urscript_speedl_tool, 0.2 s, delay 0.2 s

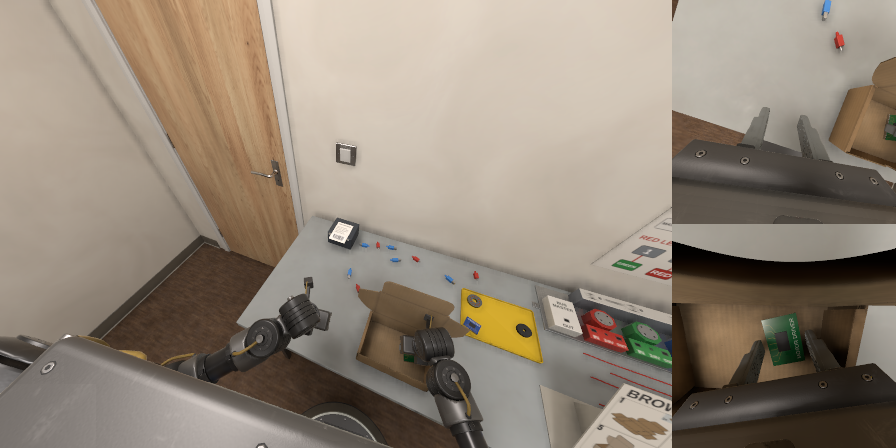R 250 814 221, 3 98 21, 99 0 -15, 57. L -63 696 280, 9 93 36, 97 1 -25, 40. Base. Camera 1642, 0 71 70, 100 0 0

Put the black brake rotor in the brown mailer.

speedl(in_tool([0.000, -0.001, -0.005, 0.00, 0.00, 0.00]), a=5) # right
rq_move(122) # right
speedl(in_tool([0.000, 0.000, 0.000, 0.00, 0.00, 0.00]), a=5) # left
rq_move(162) # left
set_base([0.000, 0.000, 0.00])
